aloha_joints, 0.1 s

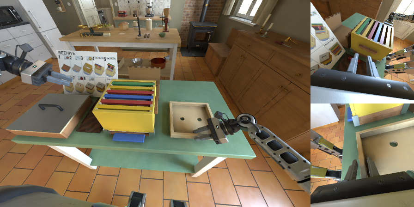R joints 21 43 -34 90 -82 73 -82, 397 -154 27, -7 78 -62, 100 9 0, 29. L joints 48 70 -32 54 -54 97 -87, 456 471 244, 29 -79 -54, -94 -34 0, 24. Torso joints 440. Base. Head 9 46. Camera 120 12 514, 69 11 -72, 15 -99 0
[0.841, 1.228, -0.559, 0.938, -0.935, 1.697, -1.523, 0.22, 0.360, 0.757, -0.591, 1.567, -1.431, 1.277, -1.423, 0.26, 0.440, 0.000, 0.000, 0.000, 0.156, 0.802]

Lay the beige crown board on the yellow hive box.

[0.841, 1.229, -0.559, 0.938, -0.934, 1.697, -1.523, 0.22, 0.356, 0.759, -0.590, 1.571, -1.430, 1.276, -1.422, 0.00, 0.440, 0.000, 0.000, 0.000, 0.153, 0.802]
